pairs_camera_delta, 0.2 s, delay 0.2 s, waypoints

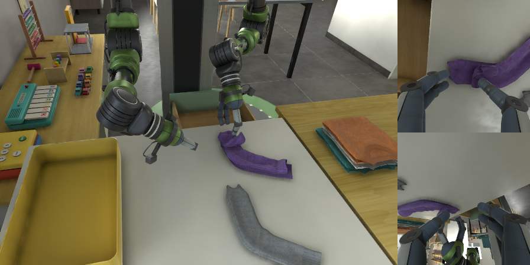R -50 27 790, 28 24 93, -88 -33 35, 51, tips 0 -34 146, 12 33 147, -12 33 147. L 102 -21 936, -1 82 57, 36 54 -77, 52, tips 0 35 146, 12 -34 147, -12 -34 147. Base. Camera 1416, 4 -77 -64

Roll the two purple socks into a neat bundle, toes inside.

R: position x=+0 y=+0 z=+0 grip=-1 thumb thumb_x=+0 thumb_y=+0 thumb_z=+0 index index_x=+0 index_y=-1 index_z=+0 middle middle_x=+0 middle_y=+0 middle_z=+0 | L: position x=-7 y=+7 z=+35 rotation rx=-1.6 ry=+0.4 rz=-0.6 grip=+3 thumb thumb_x=+0 thumb_y=+2 thumb_z=+0 index index_x=+0 index_y=-2 index_z=+0 middle middle_x=+0 middle_y=-2 middle_z=+0 | base forward=+0 left=+0 turn_left=+0.0
